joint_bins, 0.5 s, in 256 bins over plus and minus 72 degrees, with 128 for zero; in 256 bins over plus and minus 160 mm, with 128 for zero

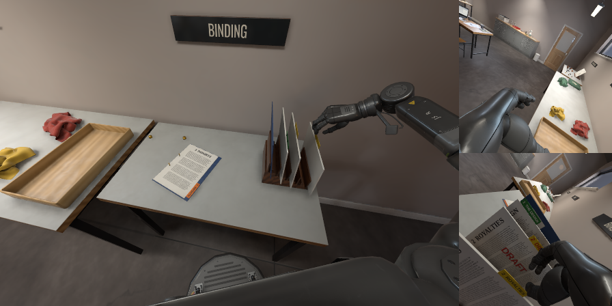R joints 66 76 -63 72 -52 70 89, 478 -466 1059, 32 7 -94, 26 95 16, 21, tips 15 29 124, 24 65 125, 6 64 125, -10 40 66, -21 39 59. L joints 51 130 -1 139 -97 100 -24, 235 465 1393, 84 28 -47, 34 -94 6, 96, tips 15 12 123, 21 -106 124, 4 -106 125, -13 -107 122, -28 -104 102. Torso joints 373. Base. Head -10 48. Camera 68 -15 1463, 66 -12 -74, -17 -98 0

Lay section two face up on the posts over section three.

119 126 126 124 132 122 118 55 128 128 128 128 128 128 128 128 128 128 128 128 128 128 128 128 128 128 128 128 128 128 255 128 128 128 128 128 128 128 128 128 128 128 128 128 128 128 128 128 128 128 128 128
